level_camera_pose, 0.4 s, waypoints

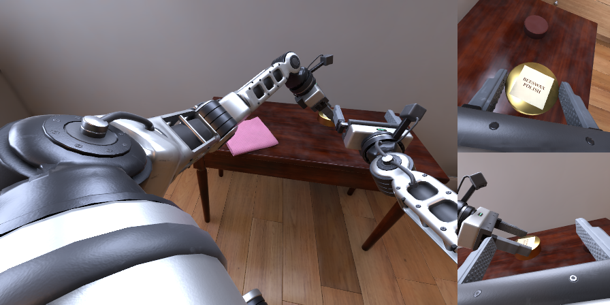R 329 277 465, 19 0 98, 98 0 -19, 110. L 310 341 580, 76 64 -2, -2 0 -100, 71. Camera 900, 0 66 75, 100 0 0
R582569366519500598598500481110 L578585395576564498498500400071

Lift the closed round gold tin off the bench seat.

L580566383576565490487500401061
